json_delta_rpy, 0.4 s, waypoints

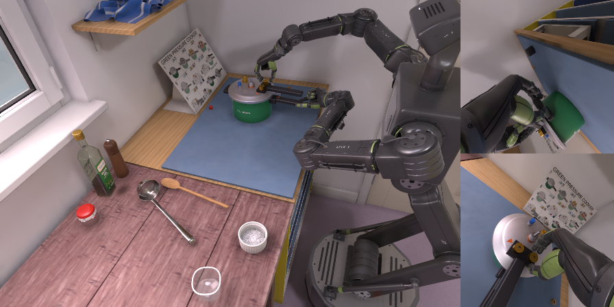R 585 -293 191, -1 0 -100, 100 -4 -1, 30, tips 15 24 124, 24 69 126, 7 69 125, -10 41 64, -21 39 57. L 419 -254 114, 95 1 -30, 7 96 27, 23, tips 15 -27 124, 24 -64 125, 6 -67 125, -10 -43 56, -22 -42 51. Base. Camera 230 899 877, 32 -67 -67, -93 -37 -7

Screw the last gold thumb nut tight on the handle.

{"right": {"position": {"x": 0.9, "y": -0.3, "z": 0.1}, "rotation": {"roll": 0.2, "pitch": -0.3, "yaw": 39.0}, "thumb": {"thumb_x": 0.2, "thumb_y": 0.2, "thumb_z": 0.0}, "index": {"index_x": 0.0, "index_y": 0.0, "index_z": 0.1}, "middle": {"middle_x": 0.1, "middle_y": 0.2, "middle_z": 0.0}, "ring": {"ring_x": 0.0, "ring_y": 0.0, "ring_z": 0.9}, "little": {"little_x": 0.0, "little_y": 0.0, "little_z": 2.0}}, "left": {"position": {"x": -0.1, "y": 0.4, "z": 0.2}, "rotation": {"roll": -0.3, "pitch": -0.1, "yaw": 0.6}, "grip": 0.08, "thumb": {"thumb_x": 0.0, "thumb_y": -12.8, "thumb_z": -3.2}, "index": {"index_x": -1.0, "index_y": 3.8, "index_z": -1.0}, "middle": {"middle_x": -0.2, "middle_y": 9.9, "middle_z": -3.3}, "ring": {"ring_x": -0.1, "ring_y": -0.2, "ring_z": -0.2}, "little": {"little_x": 0.3, "little_y": 0.0, "little_z": -0.1}}, "base": {"forward": 0.0, "left": 0.5, "turn_left": 0.0}}
